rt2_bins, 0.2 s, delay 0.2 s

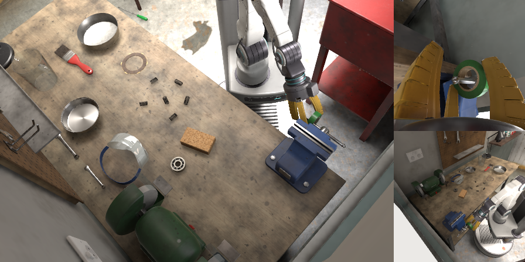R 403 163 30, 56 26 -79, -36 93 6, 69. Camera 958 -56 1129, -43 -13 -89, -1 99 -14

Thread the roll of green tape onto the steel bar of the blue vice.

0 128 128 128 128 128 128 119
